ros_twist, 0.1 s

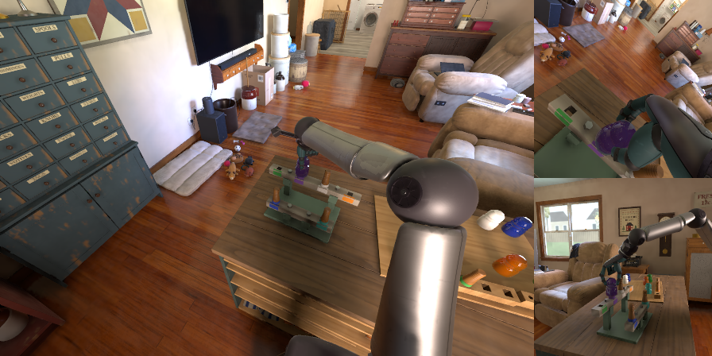R 649 323 223, 2 0 -100, 99 11 2, 39, tips 12 19 124, 25 72 125, 7 75 126, -10 43 56, -22 42 51. Base. Camera 18 190 734, 66 30 -69, 41 -91 0

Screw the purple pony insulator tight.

twist: {linear: {x: 0.000, y: 0.000, z: 0.000}, angular: {x: 0.00, y: 0.00, z: 0.00}}
gripper: {position: 0.025}
thumb: {thumb_x: -0.084, thumb_y: -0.244, thumb_z: 0.094}
index: {index_x: 0.021, index_y: 0.110, index_z: 0.030}
middle: {middle_x: 0.007, middle_y: 0.146, middle_z: 0.056}
ring: {ring_x: 0.000, ring_y: 0.000, ring_z: 0.000}
little: {little_x: 0.000, little_y: 0.000, little_z: 0.000}
cmd_vel: {linear: {x: 0.000, y: 0.000}, angular: {z: 0.00}}
